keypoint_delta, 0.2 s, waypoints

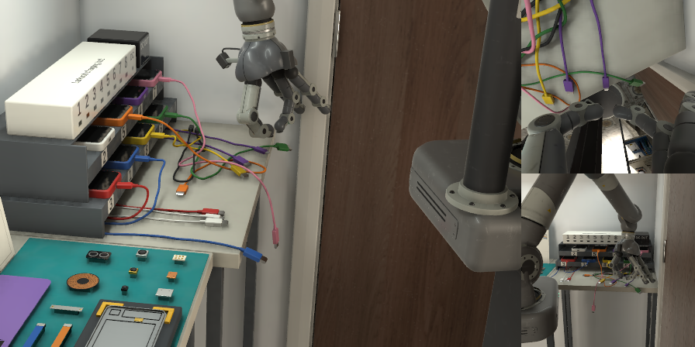R 47 519 1417, 19 98 -9, 62 -5 79, 14, tips 0 -20 158, 30 123 158, 0 18 160, -30 125 157. Base. Camera 1415, 2 39 92, 100 -4 0

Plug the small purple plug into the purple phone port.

R500500500497500496503500503t500500500i500502498m500500500 B500500500
